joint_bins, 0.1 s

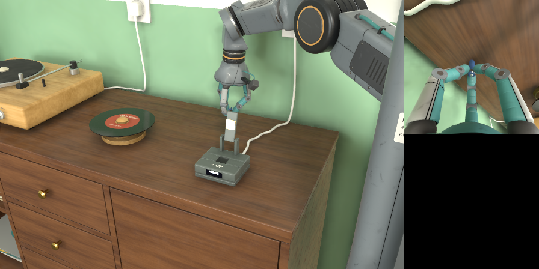R joints -56 65 41 -23 80 -87, 458 587 44, 6 8 -99, -50 86 4, 9, tips 0 -13 146, 12 7 146, -10 5 146. Torso joints 416. Camera -485 173 512, 78 42 -47, 46 -89 -2

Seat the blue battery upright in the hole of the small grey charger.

127 126 130 128 128 129 0 128 128 128 128 128 128 128 128 128 128
